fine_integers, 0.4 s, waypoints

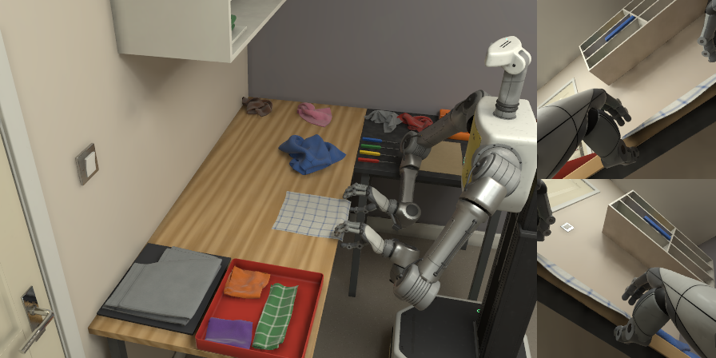R 509 -108 1, 93 0 -37, 37 0 93, 49, tips 13 18 134, 25 83 135, 6 83 136, -11 84 131. L 509 118 1, 93 0 -37, -37 0 -93, 48, tips 13 -19 134, 25 -82 135, 7 -83 135, -11 -83 132. Base. Camera 386 1668 1195, 21 -82 -53, -97 -25 0
50925,-10809,87,14882,14827,10060,4858,1328,1842,13423,2474,8315,13530,614,8324,13567,-1145,8364,13120,50918,11819,136,-14869,14851,-10012,4774,1339,-1879,13374,2481,-8248,13538,656,-8299,13503,-1141,-8314,13154,0,0,0

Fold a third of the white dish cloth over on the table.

50910,-10831,203,14886,14831,10056,3279,1496,2707,13423,2473,7542,13531,612,7368,13568,-1143,7562,13123,50869,11789,122,-14877,14859,-10007,3481,1434,-2511,13376,2479,-7440,13539,654,-7577,13503,-1138,-7506,13155,2,-18,-1
